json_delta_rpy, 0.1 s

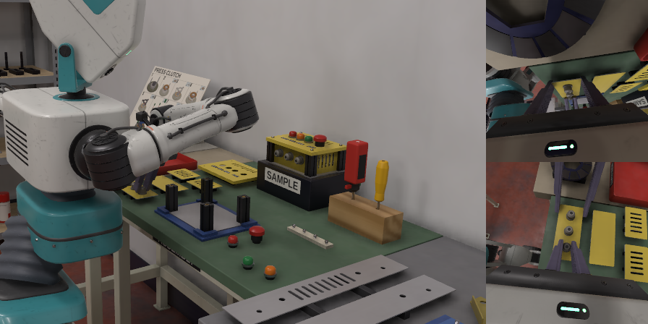R 318 198 41, -2 51 -86, 100 4 0, 20. L 314 306 24, 3 -70 -71, 100 4 0, 69. Base. Camera -398 -1337 598, 55 79 -27, 83 -56 3

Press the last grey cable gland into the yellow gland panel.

{"right": {"grip": 0.00}, "left": {"grip": 0.46}}
